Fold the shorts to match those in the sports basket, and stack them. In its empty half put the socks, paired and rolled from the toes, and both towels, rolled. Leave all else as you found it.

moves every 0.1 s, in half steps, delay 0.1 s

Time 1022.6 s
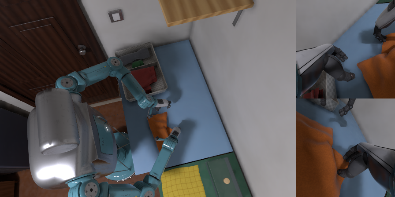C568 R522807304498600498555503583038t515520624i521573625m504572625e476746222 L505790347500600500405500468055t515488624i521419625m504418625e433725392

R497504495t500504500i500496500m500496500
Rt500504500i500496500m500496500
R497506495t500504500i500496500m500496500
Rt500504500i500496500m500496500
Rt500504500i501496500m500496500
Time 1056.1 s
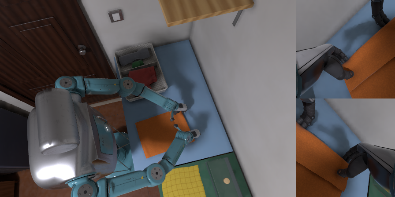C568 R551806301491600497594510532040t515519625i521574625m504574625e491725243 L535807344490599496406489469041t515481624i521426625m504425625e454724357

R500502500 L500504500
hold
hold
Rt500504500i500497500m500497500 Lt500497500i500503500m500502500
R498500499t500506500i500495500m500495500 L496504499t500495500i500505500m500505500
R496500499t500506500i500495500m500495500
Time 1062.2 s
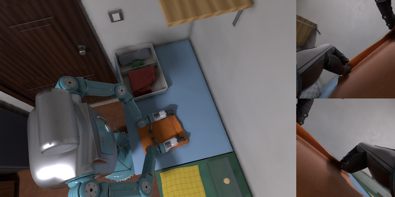C568 R536804296576559526556419519003t516536625i522553626m504555628e473749225 L521804340577559526445581481000t515463625i522449626m504448627e436745361

R497494497 L493494502
R493492496 L489492501
R490492493 L486492498
R486494491 L484494497
R486498491 L484498497
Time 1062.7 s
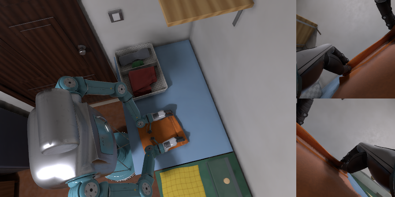C568 R534803296576559526556419519003t516536625i522553626m504555628e474749223 L519803339577559526444581481000t515463625i522449626m504448627e436745363

R485502493 L484502499
R483504493 L484504499
R485506493 L486504498
R490506493 L490506499
hold
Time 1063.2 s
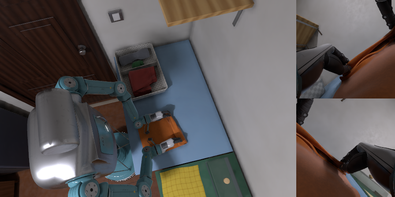C568 R529803294576559526556419519003t516536625i522553626m504555628e472750220 L514803338577559526444581481000t515463625i522449626m504448627e434746364

hold
L499500502
hold
hold
hold
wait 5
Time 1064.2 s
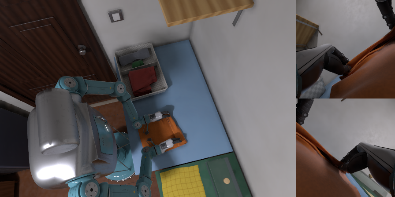C568 R529803294576559526556419519003t516536625i522553626m504555628e472750220 L514803337577559526444581481000t515463625i522449626m504448627e434746364

hold
L504500506501500503500
L511500506
L518498508499498504500
L522496509498498506500
L524492510500500506500
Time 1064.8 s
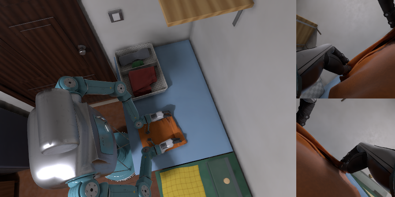C568 R529803294576559526556419519003t516536625i522553626m504555628e472750220 L516803338576560526443580480000t515463625i522449626m504448627e435745364

L524488510499500508500
L522484511497500510500e517476518
L518482510497500510500
L506486506499500504500
L495492503501500496500
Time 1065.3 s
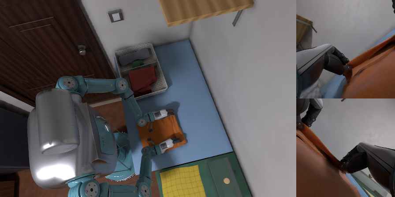C568 R529803294576559526556419519003t516536625i522553626m504555628e472750220 L521800340571566524438575479000t515464625i522449626m504448627e438740368

L485496500502500492500
L484498499504498493500
hold
L497500501
L499500502500500500500
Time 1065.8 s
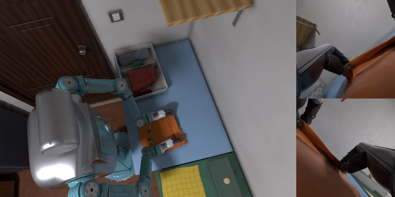C568 R529803294576559526556419519003t516536625i522553626m504555628e472750220 L518799339574562526441579480000t515463625i522449626m504448627e437742367

hold
L501500504
L499500504
L495500503501500498500
L491502501
L487502500501500496500
L484502497502500494500
